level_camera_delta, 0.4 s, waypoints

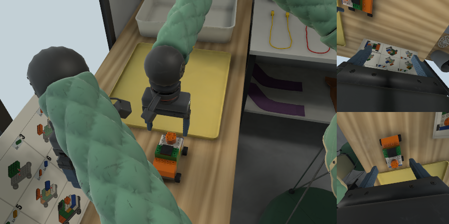R -19 610 519, 0 100 0, -97 0 23, 87. L -170 493 348, 0 100 0, -20 0 -98, 110. Camera 780, -2 73 69, 100 3 0

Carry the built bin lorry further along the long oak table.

done
